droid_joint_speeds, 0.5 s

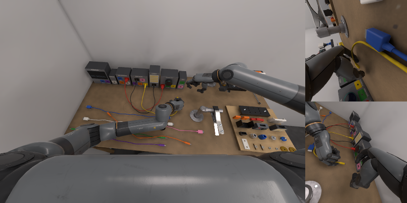R joints 26 85 -40 118 98 -41 -24, 517 -257 946, 1 6 -100, 59 81 6, 18, tips 17 22 108, 26 70 109, 6 43 74, -13 40 67. L joints 29 18 -76 91 -23 -37 -11, 496 -155 843, 87 -3 -50, 10 99 12, 14, tips 25 -24 124, 26 -75 125, 6 -35 76, -12 -33 68. Torso joints 701. Base. Head 0 58. Camera 118 1 1441, 53 0 -85, 0 -100 0

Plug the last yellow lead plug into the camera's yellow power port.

[0.05, -0.16, -0.10, -0.03, -0.20, 0.00, 0.10, 0.88, 0.001, 0.012, -0.001, 0.001, -0.010, -0.001, 0.000, 0.000, 0.000, 0.000, 0.000, -0.002, 0.00, -0.01, -0.02, 0.08, 0.01, -0.09, -0.02, 0.79, 0.000, 0.000, 0.000, 0.000, 0.000, 0.000, 0.000, 0.000, 0.000, 0.000, 0.000, 0.000, 0.000, 0.000, 0.000, 0.000, 0.00, 0.00]
